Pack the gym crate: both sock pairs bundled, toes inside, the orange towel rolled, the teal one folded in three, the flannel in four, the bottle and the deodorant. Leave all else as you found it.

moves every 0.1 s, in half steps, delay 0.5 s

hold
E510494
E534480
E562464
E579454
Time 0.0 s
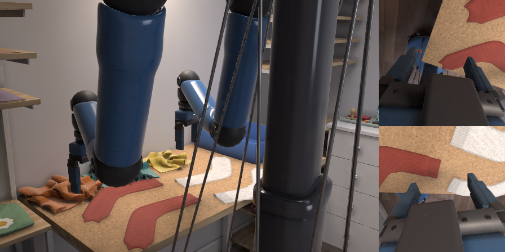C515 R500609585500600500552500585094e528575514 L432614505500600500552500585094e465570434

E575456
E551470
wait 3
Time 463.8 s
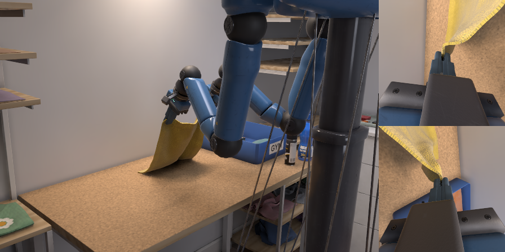C515 R517597659462584539442445560003e599592607 L480596624462584539558554439004e530592541

R505484497502500501500 L503484497
R501494498
R500500500502500501500
hold
hold
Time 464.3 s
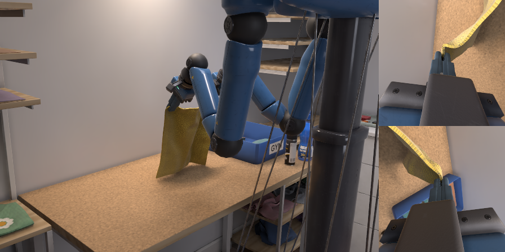C515 R521583656458579544446439558003e599592607 L483583620458579544554561442004e531592542

L501498498
hold
hold
hold
hold
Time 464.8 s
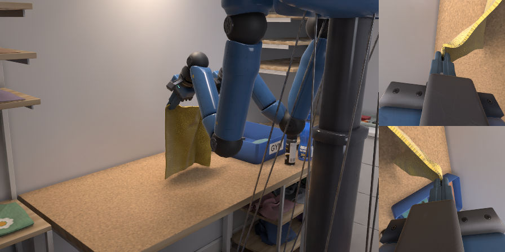C515 R522582656457579545446438557003e599592607 L483582619457579544554562442004e531592542

hold
hold
hold
hold
hold
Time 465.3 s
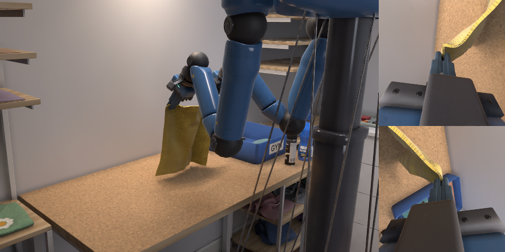C515 R522582656457579545446438557003e599592607 L483582619457579544554562442004e531592542

hold
hold
hold
hold
hold
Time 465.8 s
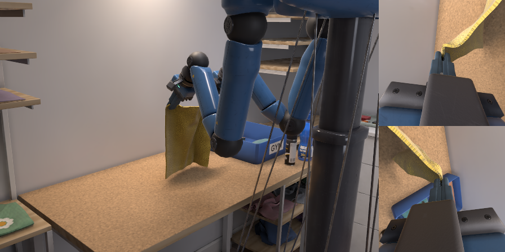C515 R522582656457579545446438557003e599592607 L483582619457579544554562442004e531592542

hold
hold
hold
hold
hold
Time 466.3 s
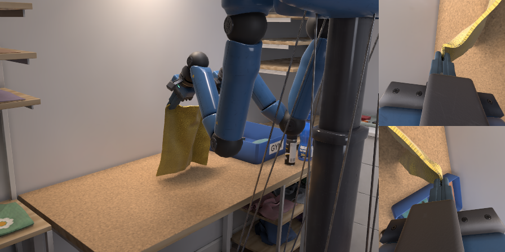C515 R522582656457579545446438557003e599592607 L483582619457579544554562442004e531592542

hold
hold
hold
hold
hold
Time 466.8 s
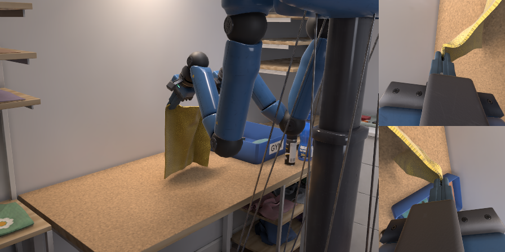C515 R522582656457579545446438557003e599592607 L483582619457579544554562442004e531592542

hold
hold
hold
hold
hold
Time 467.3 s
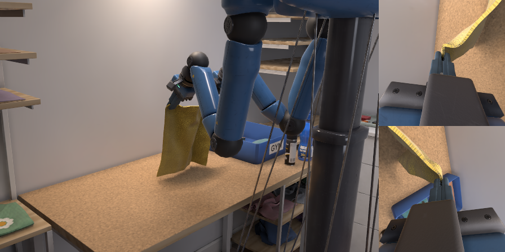C515 R522582656457579545446438557003e599592607 L483582619457579544554562442004e531592542

hold
hold
hold
hold
hold
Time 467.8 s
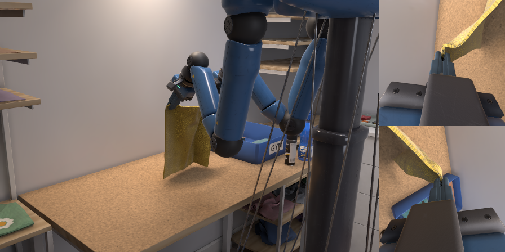C515 R522582656457579545446438557003e599592607 L483582619457579544554562442004e531592542

hold
hold
hold
hold
hold
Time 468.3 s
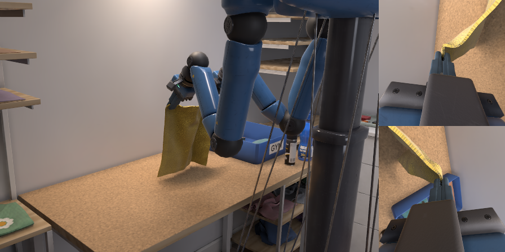C515 R522582656457579545446438557003e599592607 L483582619457579544554562442004e531592542

hold
hold
hold
hold
hold
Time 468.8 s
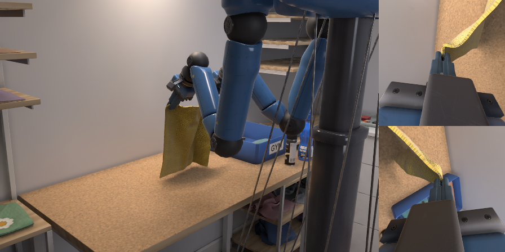C515 R522582656457579545446438557003e599592607 L483582619457579544554562442004e531592542

hold
hold
hold
hold
hold
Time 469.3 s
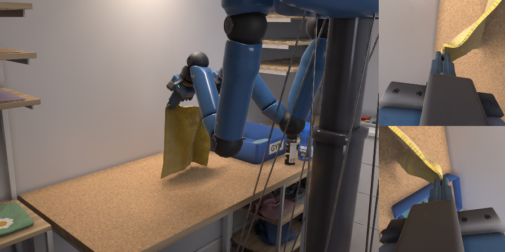C515 R522582656457579545446438557003e599592607 L483582619457579544554562442004e531592542

hold
hold
hold
hold
hold
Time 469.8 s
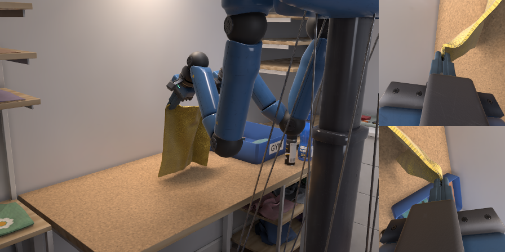C515 R522582656457579545446438557003e599592607 L483582619457579544554562442004e531592542

hold
hold
R502498501 L498498499
R502496504 L497496497
R505494507 L495494496
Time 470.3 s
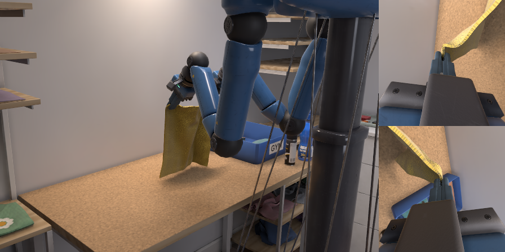C515 R522582656457579545446438557003e599592607 L483582619457579544554562442004e531592542

R507492508 L492494494
R509492508 L492494494
R509492508 L495494493
R507494508 L495494493
R503496505 L495496496
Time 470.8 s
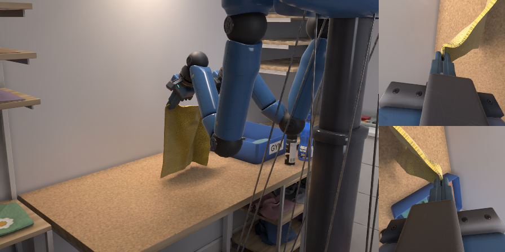C515 R522581656457579545446438557003e598592607 L483581619457579544554562442004e531592542

L497498497
hold
hold
hold
hold
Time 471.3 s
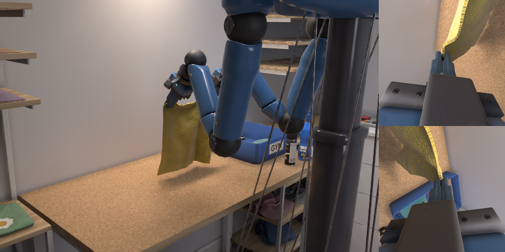C515 R524580658457579545446438557003e598592608 L481580617457579545554562442004e530592542

hold
hold
hold
hold
hold
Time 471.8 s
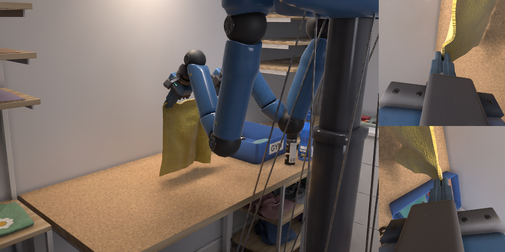C515 R524580659457579545446438557003e598592608 L481580617457579544554562442004e530592542

hold
hold
hold
hold
hold
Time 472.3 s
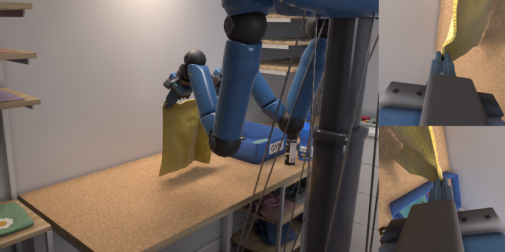C515 R524580659457579545446438557003e598592608 L481580617457579544554562442004e530592542

hold
hold
hold
hold
hold
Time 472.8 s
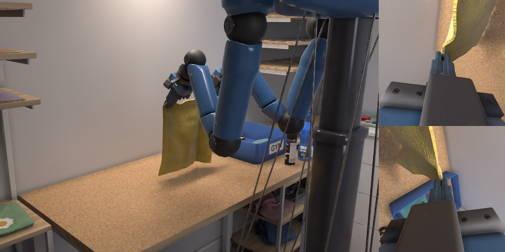C515 R524580659457579545446438557003e598592608 L481580617457579544554562442004e530592542

hold
hold
hold
hold
hold
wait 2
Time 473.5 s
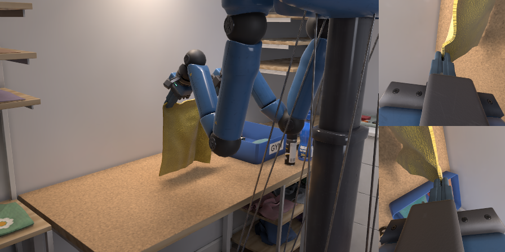C515 R524580659457579545446438557003e598592608 L481580617457579544554562442004e530592542

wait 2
R512500489 L512500489
R522502479 L519502479501500498500
R522506479498500499500 L518508478
R514514488 L511516486
R497528503498500496500 L497528503498498499500
R483538517498502496500 L483538517495500496500
R476538527495502496500 L474538526494500495500
R475534528495500496500 L473534527497500495500
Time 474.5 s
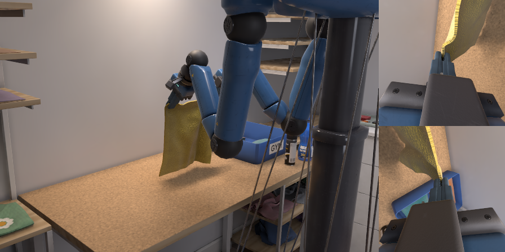C515 R527580656457579545446438557003e600593606 L483580615458579545554561443004e531593540

R472528529495500496500 L475530528497500495500
R475524528495500496500 L473526527494500495500
R475526528494500495500 L475524528494500495500
R475528528494500495500 L475526528494500495500
R473528527494500495500 L473528527494500495500
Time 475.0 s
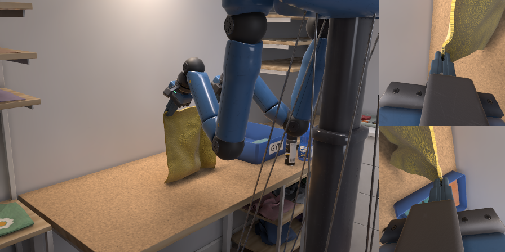C515 R524589659461582542444442560003e602593606 L480589617460581542556558441004e531593538

R474528526494500495500 L474530526494500495500
R476530527495500493500 L476530527495500493500
R476530527495500493500 L476530527497500495500
R476528524494500495500 L476528524495500496500
R476528524494500495500 L476528524494500495500
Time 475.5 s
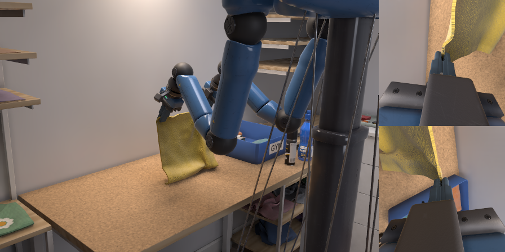C515 R517597667465586538441448562003e595591611 L473597625464586537559552438004e527591545

R476530527494500495500 L476530527494500495500
R476530527494500495500 L476530527494500495500
R476528527495500496500 L476528527495500496500
R476528527495500496500 L476528527497500495500
R476528524494500495500 L474528526497500495500
